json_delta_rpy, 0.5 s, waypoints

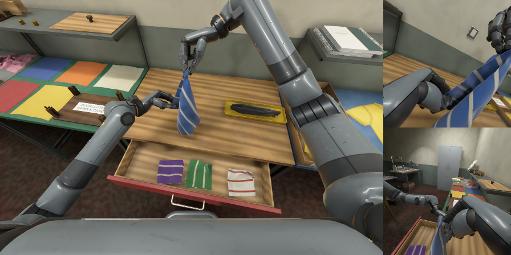R 550 11 1126, -49 24 -84, 28 95 11, 0, tips 15 40 124, 24 53 126, 6 51 125, -14 43 56. L 553 71 960, -1 -90 -43, -100 2 -1, 0, tips 17 -42 122, 24 -55 124, 6 -53 123, -14 -42 56. Base. Head 0 55. Camera 123 0 1406, 57 0 -82, 0 -100 0

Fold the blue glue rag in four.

{"right": {"position": {"x": -6.0, "y": -8.0, "z": -8.0}, "rotation": {"roll": 0.0, "pitch": -0.3, "yaw": -14.9}, "thumb": {"thumb_x": 4.0, "thumb_y": 23.7, "thumb_z": -9.5}, "index": {"index_x": -1.0, "index_y": -13.6, "index_z": -5.1}, "middle": {"middle_x": 0.0, "middle_y": -11.2, "middle_z": -6.3}, "ring": {"ring_x": 0.1, "ring_y": 0.0, "ring_z": -0.1}}, "left": {"position": {"x": 2.0, "y": 18.0, "z": 10.0}, "rotation": {"roll": 4.2, "pitch": 0.1, "yaw": -0.8}, "thumb": {"thumb_x": 2.2, "thumb_y": -14.3, "thumb_z": -5.6}, "index": {"index_x": -1.0, "index_y": 8.7, "index_z": -3.2}, "middle": {"middle_x": 0.0, "middle_y": 6.4, "middle_z": -3.3}, "ring": {"ring_x": 0.1, "ring_y": 0.0, "ring_z": -0.1}}, "base": {"forward": 0.0, "left": 0.0, "turn_left": -0.1}, "head": {"pan": 0.2, "tilt": 0.1}}
